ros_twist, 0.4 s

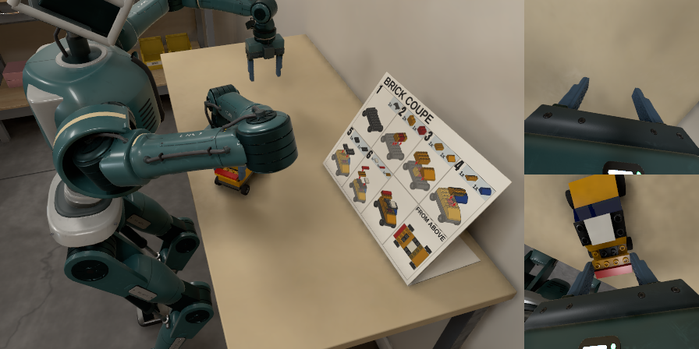R 298 -85 935, 0 -1 -100, 72 -69 0, 63. L 503 282 972, 1 1 -100, 100 2 1, 78. Base. Camera 163 -866 1661, 20 70 -69, 96 -28 -1

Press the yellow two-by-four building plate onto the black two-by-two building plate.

right_twist: {linear: {x: -0.001, y: 0.000, z: -0.009}, angular: {x: 0.00, y: 0.00, z: 0.00}}
right_gripper: {position: 0.054}
left_twist: {linear: {x: 0.000, y: 0.000, z: 0.000}, angular: {x: 0.00, y: 0.00, z: 0.00}}
left_gripper: {position: 0.078}
cmd_vel: {linear: {x: 0.000, y: 0.000}, angular: {z: 0.000}}
